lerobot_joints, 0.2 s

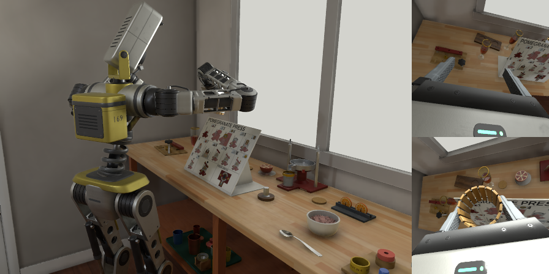R joints 89 48 -68 113 -117 92 79, 519 -195 356, 63 -1 -78, -26 -94 -20, 81. L joints 55 47 -20 112 -109 86 8, 517 215 379, 63 -44 -64, -57 -82 0, 110. Torso joints 460. Base. Camera -927 -900 551, 86 46 -22, 47 -88 0
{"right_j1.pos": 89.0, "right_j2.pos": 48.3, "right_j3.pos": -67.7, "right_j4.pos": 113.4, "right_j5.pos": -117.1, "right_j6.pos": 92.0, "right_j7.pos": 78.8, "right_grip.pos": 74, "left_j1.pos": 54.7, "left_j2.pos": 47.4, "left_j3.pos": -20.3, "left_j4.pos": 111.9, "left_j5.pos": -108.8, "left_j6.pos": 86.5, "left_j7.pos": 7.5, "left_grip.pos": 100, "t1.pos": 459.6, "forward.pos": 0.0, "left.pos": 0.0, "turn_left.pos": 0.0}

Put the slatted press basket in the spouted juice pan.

{"right_j1.pos": 88.3, "right_j2.pos": 57.5, "right_j3.pos": -66.3, "right_j4.pos": 113.6, "right_j5.pos": -113.7, "right_j6.pos": 87.9, "right_j7.pos": 70.5, "right_grip.pos": 65, "left_j1.pos": 54.9, "left_j2.pos": 47.4, "left_j3.pos": -20.4, "left_j4.pos": 111.9, "left_j5.pos": -108.8, "left_j6.pos": 86.6, "left_j7.pos": 7.6, "left_grip.pos": 100, "t1.pos": 459.2, "forward.pos": -0.2, "left.pos": 0.0, "turn_left.pos": 0.0}
